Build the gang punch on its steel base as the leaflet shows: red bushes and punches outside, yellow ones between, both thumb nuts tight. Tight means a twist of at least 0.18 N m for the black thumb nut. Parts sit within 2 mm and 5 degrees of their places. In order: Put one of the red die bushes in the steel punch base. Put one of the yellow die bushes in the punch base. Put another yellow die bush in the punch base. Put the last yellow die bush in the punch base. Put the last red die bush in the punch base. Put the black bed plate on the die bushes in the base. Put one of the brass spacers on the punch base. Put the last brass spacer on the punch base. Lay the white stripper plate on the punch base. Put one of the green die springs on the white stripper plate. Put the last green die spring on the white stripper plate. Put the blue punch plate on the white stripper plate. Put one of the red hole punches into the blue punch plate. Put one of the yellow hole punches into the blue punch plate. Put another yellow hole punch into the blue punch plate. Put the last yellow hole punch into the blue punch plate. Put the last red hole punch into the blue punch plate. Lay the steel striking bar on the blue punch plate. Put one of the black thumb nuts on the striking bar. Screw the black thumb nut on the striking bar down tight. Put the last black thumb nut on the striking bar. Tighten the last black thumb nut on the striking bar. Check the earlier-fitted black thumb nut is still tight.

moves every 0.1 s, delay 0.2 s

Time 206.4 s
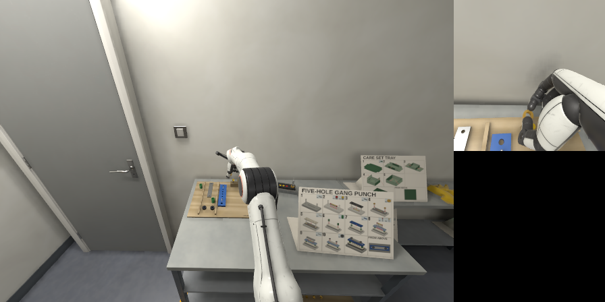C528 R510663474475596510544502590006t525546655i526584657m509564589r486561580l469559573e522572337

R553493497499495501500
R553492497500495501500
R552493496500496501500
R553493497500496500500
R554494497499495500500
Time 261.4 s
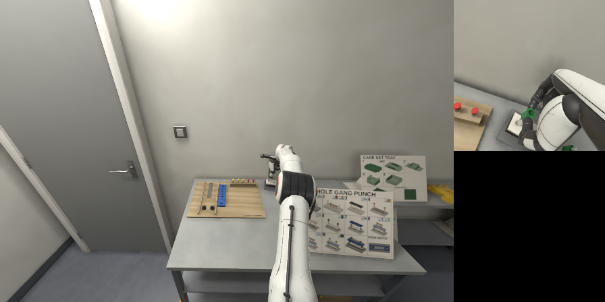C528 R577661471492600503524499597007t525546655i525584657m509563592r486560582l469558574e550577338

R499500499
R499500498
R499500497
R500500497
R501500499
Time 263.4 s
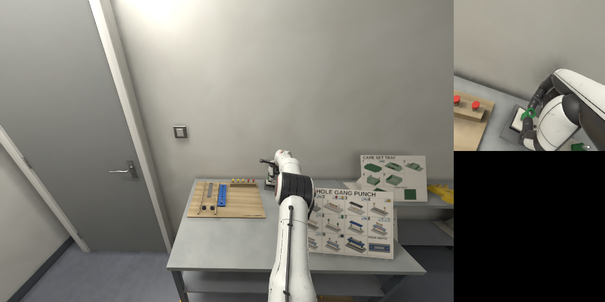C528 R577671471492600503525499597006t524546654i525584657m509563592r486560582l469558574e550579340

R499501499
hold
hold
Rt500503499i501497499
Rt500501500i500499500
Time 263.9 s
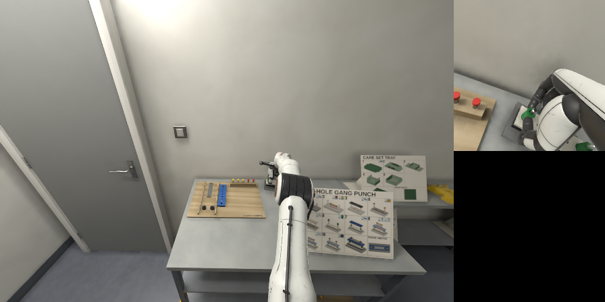C528 R577674471492600503525499597006t524546654i525584657m509563592r486560582l469558574e551580340

Rt500499500i500501500
Rt500498500
Rt500498500i500502500
Rt500498500i499502500
Rt500495500i499507500m500500502r500499502l500499502
Rt500495500i499508499m500499507r500500504
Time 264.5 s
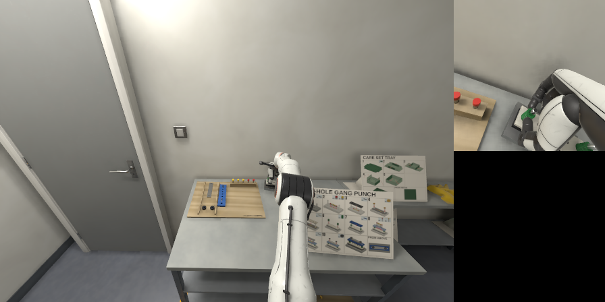C528 R577674471492600503525499597009t524544654i525586657m509563592r486560582l469558574e551580340

Rm500500508r500500505l501497504
Rm500500508r500500505l501497505
Rm500499506
Rr500500503l500500503
Rm499500502r500500503l501500502
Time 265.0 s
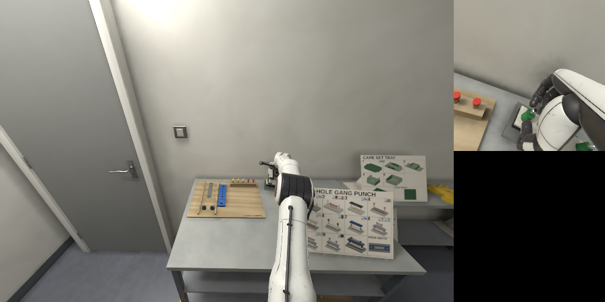C528 R577674471492600503525499597019t524538654i524594656m509563601r486560587l470555579e551580340

Rl501500502
Rm500500501r500499502l500500502
Rl500501502
Rr500499501
R500498499t500497500i500503500r500499501
R498494498t499493501i499507501r500499501
R494489497500502501500
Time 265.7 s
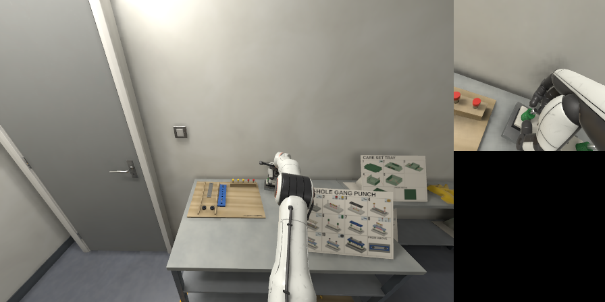C528 R577674471492600503525499597019t524538654i524595656m509562605r486558593l470555584e551580340

R484486494501507501500
R474487491502512501500
R468490489502514501500
R467494489502514501500
R466497488502515502500
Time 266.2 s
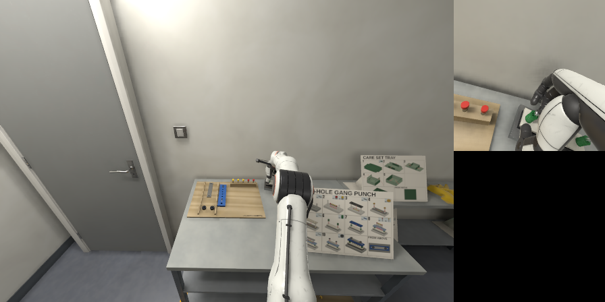C528 R571669469490599506534498594029t523532655i523602657m509562605r486558593l470555584e546574337

R467498489502515502500
R467498489501515501500
R463498488501516501500
R461498487502517501500
R460499487503517502500
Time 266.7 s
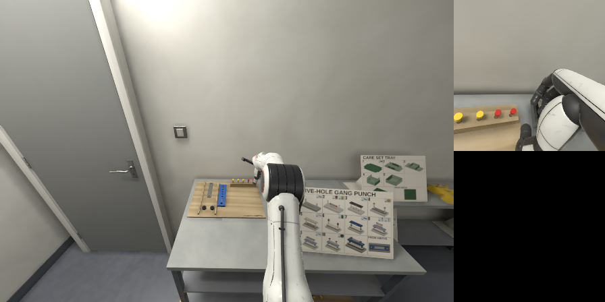C528 R553667464489599513560496580029t523532655i523602657m509562605r486558593l470555584e535565331

R460499487503518502500
R461500487502518502500
R460500487502517502500
R461501487501517502500
R461502487501517502500
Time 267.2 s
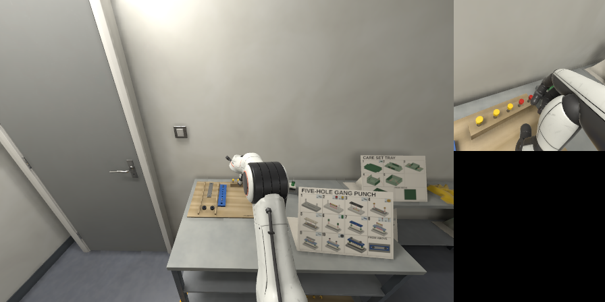C528 R532666458491597523583495556029t523532655i523602657m509562605r486558593l470555584e523561328

R460503487502518502500
R460502487502518502500
R460503488502517502500
R461506488502517502500
R461511488502517503500
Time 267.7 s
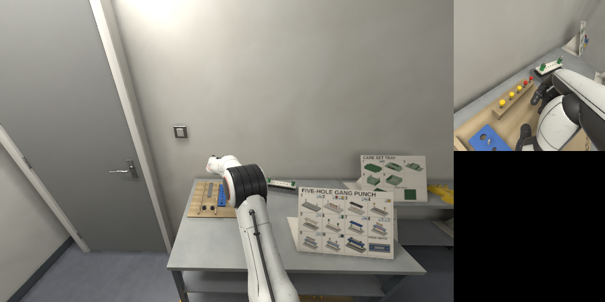C528 R511667451496595530597496525029t523532655i523602657m509562605r486558593l470555584e510565329

R466515489501515503500
R480521493500509502500
R494521498
R500513499
R501503499
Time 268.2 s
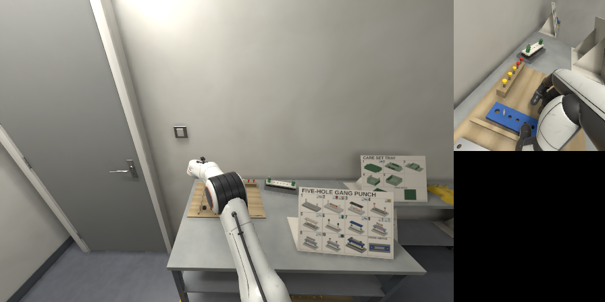C528 R493674447502594534600499497029t523532655i523602657m509562605r486558593l470555584e499575334

R501499499500500500500
hold
hold
hold
hold
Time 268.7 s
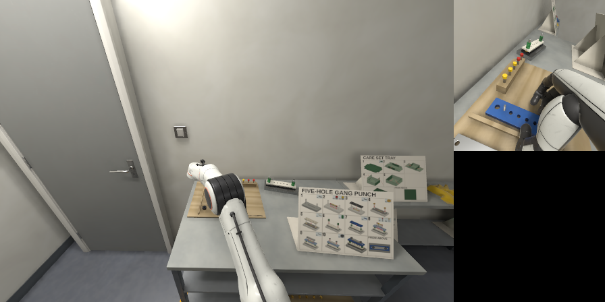C528 R493677447501594534600499497029t523532655i523602657m509562605r486558593l470555584e498577334

R502500499
hold
R502499500
hold
R501499499
hold
R501503499
R501508499
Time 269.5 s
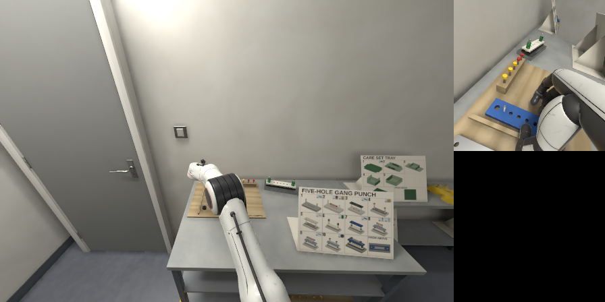C528 R494677447501594534600500497029t523532655i523602657m509562605r486558593l470555584e499577335

R501511499
R501509500
R502507500
R502505499
R501503499
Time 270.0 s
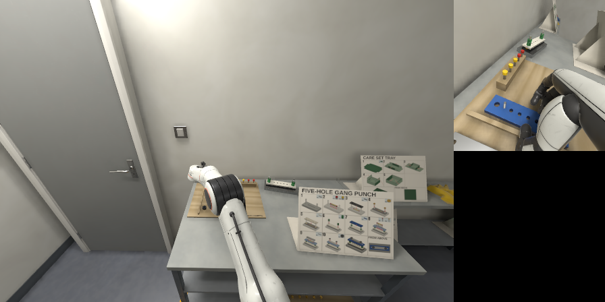C528 R494682447502594534600499497029t523532655i523602657m509562605r486558593l470555584e498579336

R500502499
R501501499
R503500499
R505500499
R506501499
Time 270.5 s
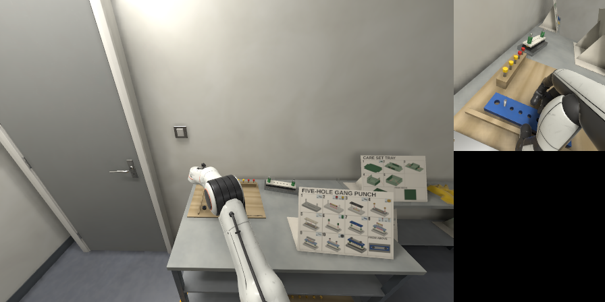C528 R494684447501594534600500497029t523532655i523602657m509562605r486558593l470555584e498580336

R506502499
R506503499
R503503499t499500501
R500502499
Rt499500501
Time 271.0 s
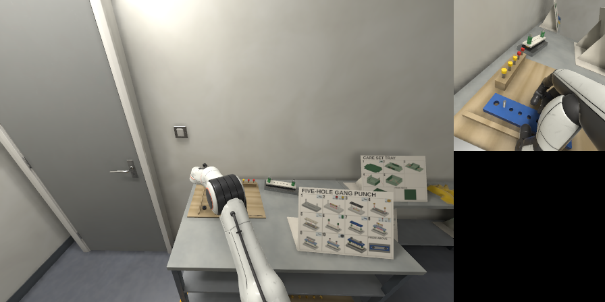C528 R496684447501594534600500497029t524531655i523602657m509562605r486558593l470555584e499579336

R499501499
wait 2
Ri500499499
Ri501495499
hold
Ri501495500
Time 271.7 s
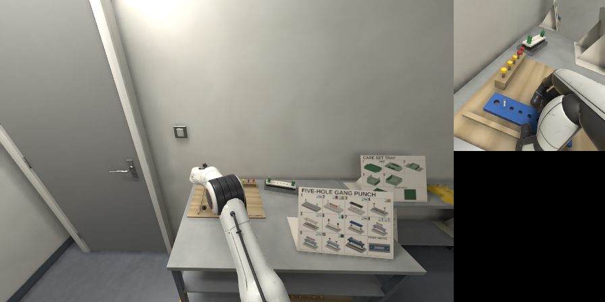C528 R495685447501594534600500497028t523533655i523601657m509562605r486558593l470555584e499579336

Ri501495500
Ri501495500
Rt499500500i500499499
Rt500503499i500497498m500500498r500500499l500501499
Rt500507498i500494498m500500497r500500497l500501497
Ri501493498m500500496r500500496
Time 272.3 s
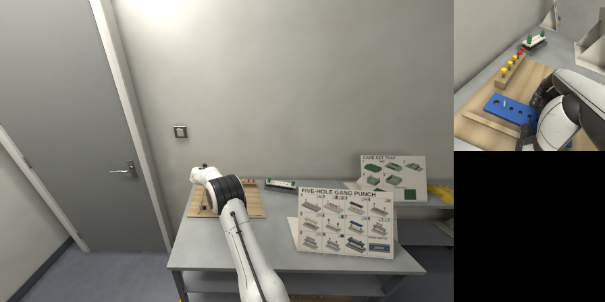C528 R496685447501594534600500497024t523532655i524595656m509562605r486558593l470555584e499579336

Rt501507498i501492498m500500496r500500496l501500497
Rt501508498i501491498
Ri501491497m500500498r500501498l501501498
Rt501509497i502490497m500500498
R500501499
Rt501511496i502489496m500501498r499500498l500500499
